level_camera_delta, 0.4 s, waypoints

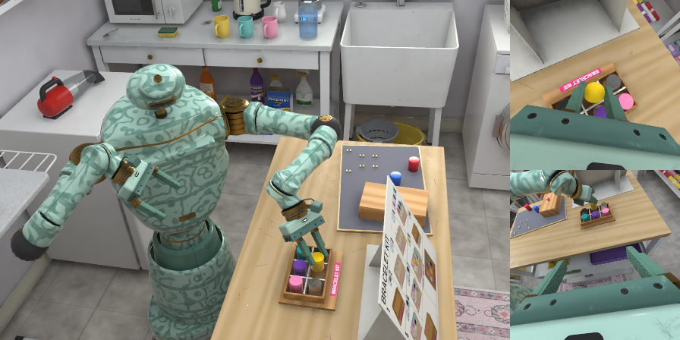R -309 911 1082, 77 62 -14, -21 4 -98, 110. L 79 1062 989, 38 78 -50, -80 1 -60, 34. Base. Camera 2013, -5 61 79, 100 8 0

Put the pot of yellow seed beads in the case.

R500500500499500500500 L500517500500499500466 B500499500
